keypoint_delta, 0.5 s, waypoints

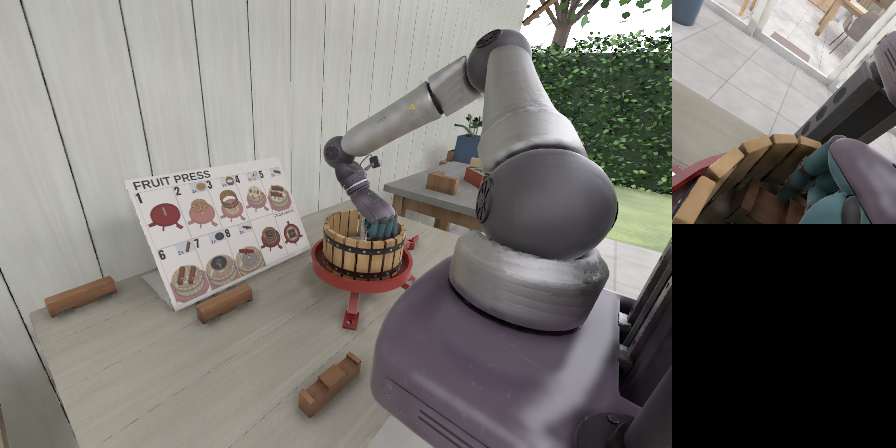R 127 339 666, 9 100 2, 72 -5 -70, 11, tips 15 29 124, 15 66 125, 7 45 63, -10 43 56, -22 42 51. Base. Camera 1233, 2 41 91, 100 -6 0

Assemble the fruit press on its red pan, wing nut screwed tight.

R499501500496500505505499496t500495500i500505500m500500500r500499500l500500500 B500500500
